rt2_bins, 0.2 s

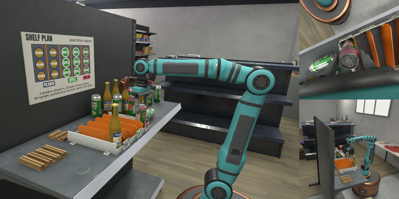R 507 51 126, 0 0 -100, 22 98 0, 64. Base. Camera 98 1011 460, 34 -90 -26, -93 -36 4

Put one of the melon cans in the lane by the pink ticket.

0 128 128 132 128 128 128 87 128 128 128
